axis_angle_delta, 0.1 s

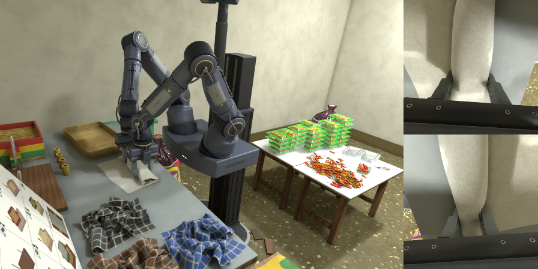R 407 -33 795, 0 0 -100, 100 -4 0, 32. L 411 98 795, 0 0 -100, -100 4 0, 54. Base. Camera 836 997 1390, -57 -72 -39, -80 59 7

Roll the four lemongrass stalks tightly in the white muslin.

right position: 0.0 0.0 0.0; gripper: 2.9
left position: 0.3 0.0 0.0; rotation: 0.47 0.88 -0.01 0.3; gripper: 5.2
base: 0.0 0.0 0.0
